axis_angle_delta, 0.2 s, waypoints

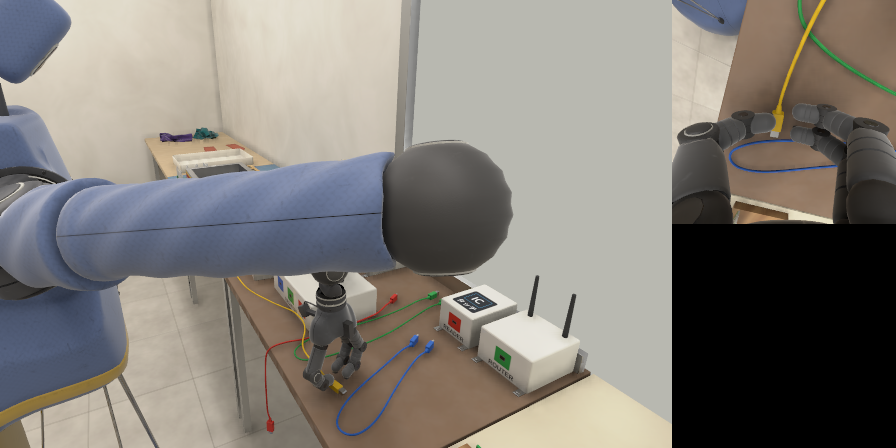R 534 -300 17, 2 -5 -100, 95 31 0, 18, tips 0 -21 159, 15 19 160, -15 19 160. Base. Camera 159 -929 658, 48 80 -37, 86 -52 0

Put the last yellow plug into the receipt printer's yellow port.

position: -0.9 -0.3 -0.3; rotation: 0.39 0.16 0.91 4.6; thumb: 0.0 0.1 0.0; index: 0.0 0.0 0.0; middle: 0.0 0.0 0.0
base: 0.0 0.0 0.0
